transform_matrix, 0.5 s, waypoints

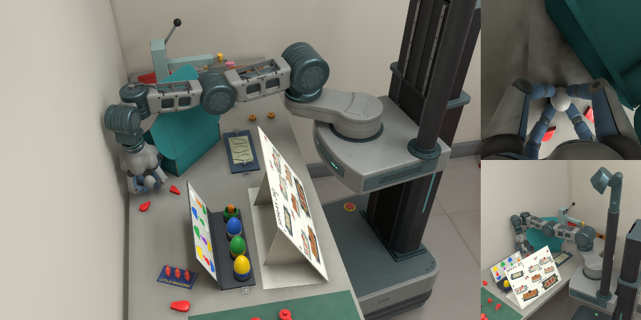R 675 -84 19, -12 -10 -99, -67 75 0, 32, tips 0 -27 155, 26 0 155, 0 24 155, -25 0 155. Base. Camera 727 990 1026, -22 -71 -67, -94 33 -4
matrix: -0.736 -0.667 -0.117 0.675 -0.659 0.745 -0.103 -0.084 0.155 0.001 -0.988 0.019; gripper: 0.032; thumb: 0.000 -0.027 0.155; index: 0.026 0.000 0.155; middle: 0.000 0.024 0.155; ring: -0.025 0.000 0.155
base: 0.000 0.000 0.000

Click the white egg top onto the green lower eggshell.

matrix: -0.737 -0.666 -0.116 0.674 -0.658 0.746 -0.105 -0.082 0.156 -0.001 -0.988 0.077; gripper: 0.017; thumb: 0.000 -0.021 0.153; index: 0.015 0.000 0.150; middle: 0.000 0.014 0.151; ring: -0.014 0.000 0.150
